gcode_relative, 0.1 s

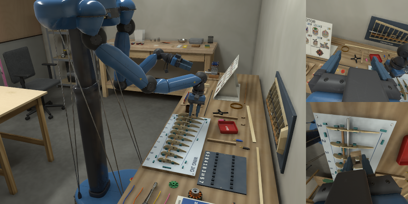R 526 81 86, -13 -11 -99, 97 18 -15, 30. L 467 329 311, 94 0 -34, 0 -100 0, 94. Base. Camera 627 -1285 752, -23 89 -40, 97 24 -2

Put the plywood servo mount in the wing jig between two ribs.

T1 G91 G1 X0.0 Y0.0 Z0.0 A0.0 B0.0 C0.0 S1.4
M100 (base) -4.4 -24.0 -0.6
